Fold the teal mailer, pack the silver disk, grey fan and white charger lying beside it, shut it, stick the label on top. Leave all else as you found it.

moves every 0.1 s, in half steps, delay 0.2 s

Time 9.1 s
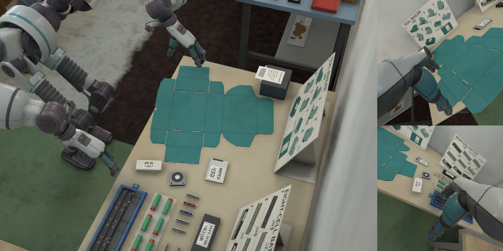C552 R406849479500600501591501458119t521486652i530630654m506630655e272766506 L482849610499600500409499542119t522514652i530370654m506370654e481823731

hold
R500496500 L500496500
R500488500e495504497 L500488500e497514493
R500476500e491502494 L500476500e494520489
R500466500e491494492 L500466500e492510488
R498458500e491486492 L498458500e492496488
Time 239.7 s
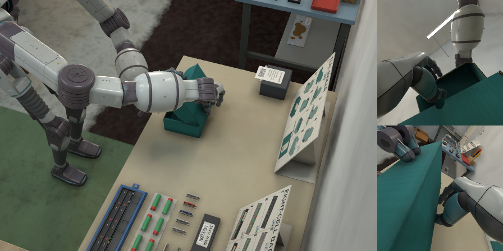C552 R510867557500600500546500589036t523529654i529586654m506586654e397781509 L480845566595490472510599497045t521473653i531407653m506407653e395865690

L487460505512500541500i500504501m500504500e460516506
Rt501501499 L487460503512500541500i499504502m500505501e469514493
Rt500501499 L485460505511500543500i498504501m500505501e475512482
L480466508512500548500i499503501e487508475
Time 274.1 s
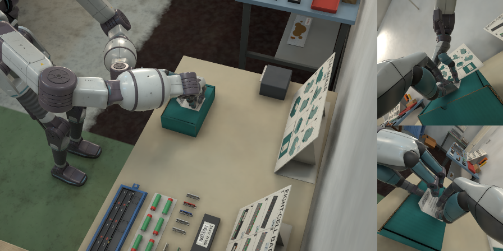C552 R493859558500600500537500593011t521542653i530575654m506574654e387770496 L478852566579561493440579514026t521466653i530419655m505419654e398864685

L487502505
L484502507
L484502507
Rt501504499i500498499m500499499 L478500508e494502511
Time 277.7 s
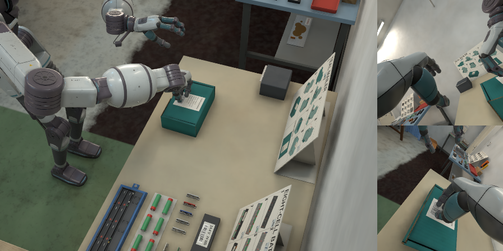C552 R478856564500600500537500593013t521541654i530574655m506575654e379764488 L471829619579561493440579514086t521495654i530389655m505389654e395849737

R498520502
R500516502
R500512500
R500512500
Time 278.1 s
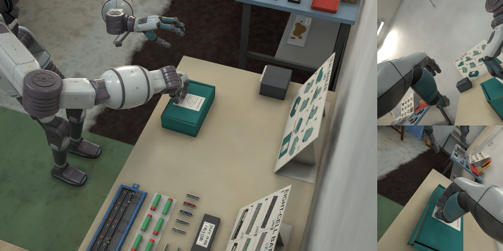C552 R475859565500600500537500593013t521541654i530574655m506575654e377765487 L471829619579561493440579514086t521495654i530389655m505389654e396849737

Rt500501499
hold
hold
Rt501501500
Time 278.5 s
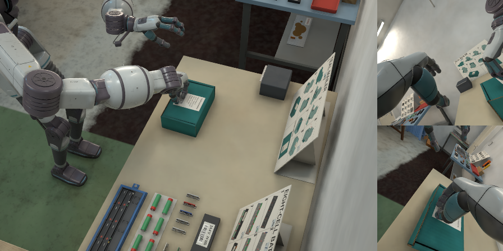C552 R475860565500600500537500593013t521541653i530574655m506575654e378765487 L471829619579561493440579514086t521495654i530389655m505389654e395849737

hold
Rt501502500
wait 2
R500484500t501497500i500505500m500504500
R497456497t501493500i500509500m500507500e490472492
R489428485505506497500t500489500i500511500m500510500e469458475
R473420472509514494500t500489500i500510500m500511500e445462460
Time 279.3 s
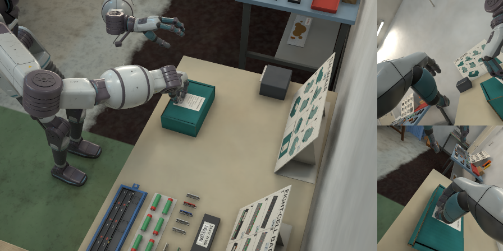C552 R475858565500600500537500593016t522540653i530577655m506577654e378765487 L471829619579561494440579514086t521495654i530389655m505389654e395850737

R457436452511516494500t500489500i500510500m500511500e419476446
R450448436511516494500t500489500i500510500m500511500e408486444
R444470427511514496500t500488500i500510500m500511500e399500444
R443480422511514494500t500488500i500510500m500511500e396506449
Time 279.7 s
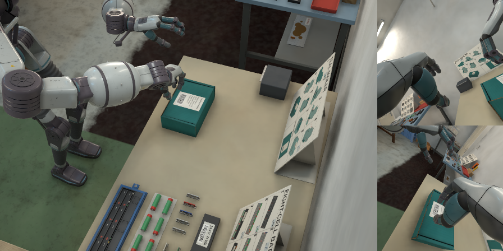C552 R469842557504600505545493589044t522526653i530591655m506590654e366757479 L471829619579561493440579514086t521495654i530389655m505389654e395849737

R443480422509516494500t500489500i500511500m500511500
R442480424509516494500t500489500i500511500m500510500
R440484426511514496500t500491500i500509500m500509500
R441482424511514496500e395510474
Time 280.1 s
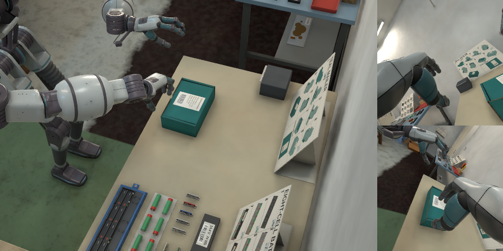C552 R457837541510599512555485582072t521512653i530604655m506605654e344757468 L471829619579561493440579514086t521495654i530389655m505389654e396849737

R443480422511516496500e396504480
R448482430509514496500e403506485
R466490456505508497500
hold
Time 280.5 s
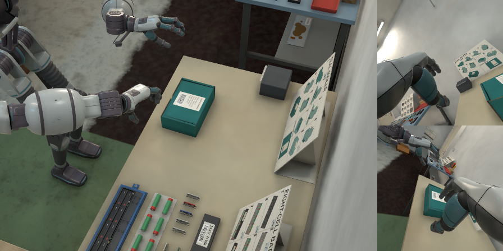C552 R445832525516597518563476574086t521505653i530611655m506612654e321759462 L471829619579561493440579514086t521495654i530389655m505389654e395849737

hold
hold
hold
hold
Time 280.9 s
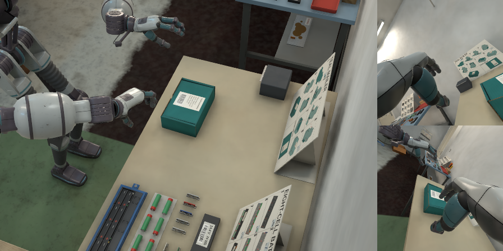C552 R442831522517597519564474572086t521505653i530611655m506612654e313760461 L471829619579561493440579514086t521495654i530389655m505389654e395849737

R496500499
R496500499
hold
hold
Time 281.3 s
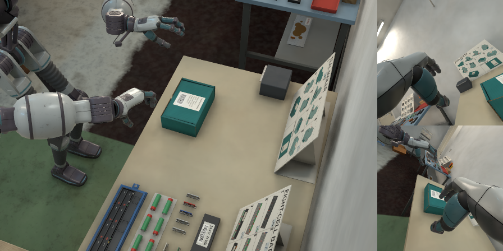C552 R442831522517597519564475572086t521505653i530611655m506612654e313760461 L471829619579561493440579514086t521495654i530389655m505389654e395849737

hold
hold
hold
hold
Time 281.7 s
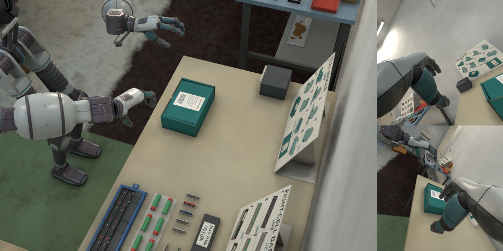C552 R442831522517597519564475573086t521505653i530611655m506612654e313760461 L471829619579561493440579514086t521495654i530389655m505389654e395849737

hold
hold
hold
hold
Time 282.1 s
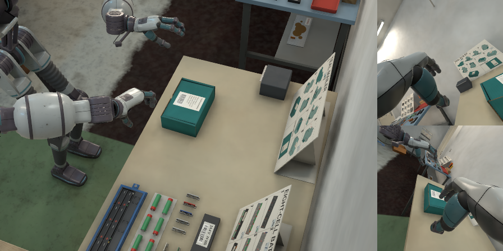C552 R442831522517597519564475573086t521505653i530611655m506612654e313760461 L471829619579561493440579514086t521495654i530389655m505389654e395849737

done
